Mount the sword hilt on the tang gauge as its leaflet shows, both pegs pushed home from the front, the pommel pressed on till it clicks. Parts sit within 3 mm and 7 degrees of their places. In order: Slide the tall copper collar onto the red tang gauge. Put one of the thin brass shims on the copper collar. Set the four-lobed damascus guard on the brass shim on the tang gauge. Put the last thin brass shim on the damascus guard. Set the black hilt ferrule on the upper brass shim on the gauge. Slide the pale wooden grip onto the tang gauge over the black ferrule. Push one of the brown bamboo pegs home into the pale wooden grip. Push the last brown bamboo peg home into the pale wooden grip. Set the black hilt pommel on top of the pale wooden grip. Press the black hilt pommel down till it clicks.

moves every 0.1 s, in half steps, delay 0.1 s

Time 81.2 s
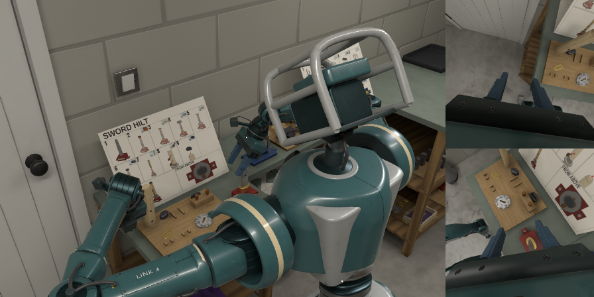C533 R505705532450585483468500595066e608658546 L430699456476592531579500562048e436654365

R433524440501534494500
R441548447499534495500
R448566454499534495500
R454578460500534493500
R460580465501534494500
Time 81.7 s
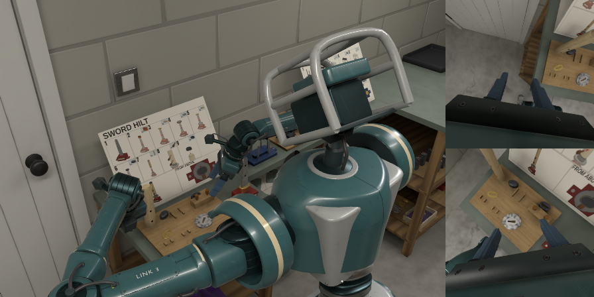C533 R488713517453588499499500600080e583661546 L430699456476592531579500562048e436654365

R468572472500530496500
R476558477499524497500e455530478
R487532486498514499500
R498510496
hold
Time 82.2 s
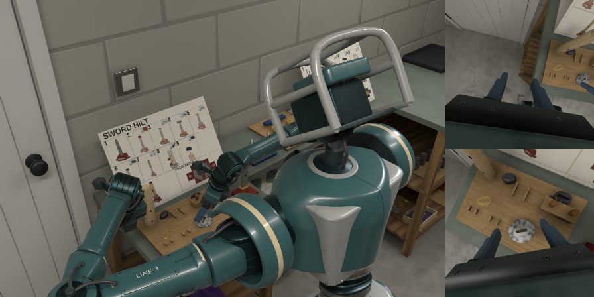C533 R480730510458590510523500597080e569670540 L430699456476592531579500562048e436653365

R500500500
R500502500
R501518498
R503534499500498500500
R501534498
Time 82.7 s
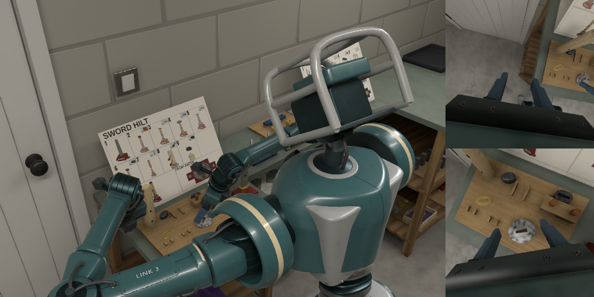C533 R480731510458590510524500597080e569671540 L430699456476592531579500562048e436654365

R502528501
R500520500
R500514500
R500508500
hold
